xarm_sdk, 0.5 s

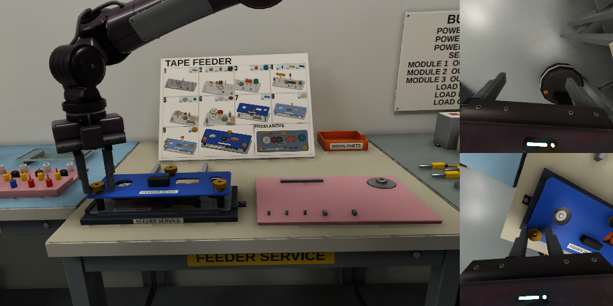R 550 5 69, 0 0 -100, -36 -93 0, 32. L 486 356 158, 0 0 -100, 0 -100 0, 110. Base. Camera -14 278 307, 63 -71 -31, -76 -65 -4
right.set_servo_cartesian([550.5, 5.1, 69.2, 179.9, -0.1, -20.9])
right.set_gripper_position(244)
left.set_servo_cartesian([486.0, 356.0, 157.6, 179.9, 0.1, 0.0])
left.set_gripper_position(850)
base.move(0.0, 0.0, 0.0)

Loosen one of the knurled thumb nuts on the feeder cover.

right.set_servo_cartesian([552.3, 7.1, 67.7, 180.0, -0.1, -20.9])
left.set_servo_cartesian([486.0, 356.1, 157.6, 179.9, 0.1, 0.0])
